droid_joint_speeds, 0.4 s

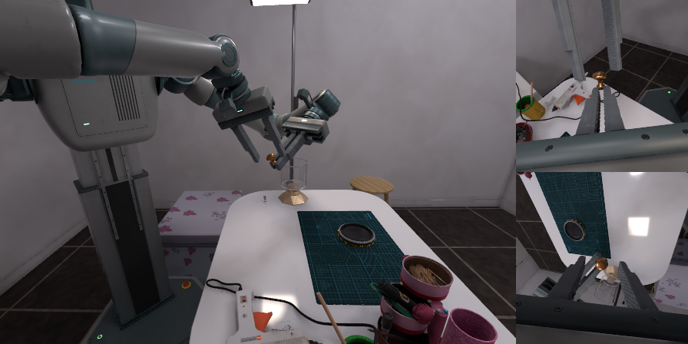R joints 94 2 -92 98 -91 56 155, 499 256 1093, 0 53 -85, -84 -46 -29, 60. L joints 21 55 -8 108 -66 86 -59, 500 288 1058, 1 -85 -53, -100 0 -1, 8. Torso joints 785. Camera 925 -165 1272, -69 62 -36, 68 74 -3

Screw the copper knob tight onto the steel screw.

[0.12, 0.22, 0.14, 0.18, 0.19, 0.13, -0.62, 0.53, -0.04, 0.11, 0.03, -0.34, 0.00, 0.19, -0.35, 1.00, 0.000]
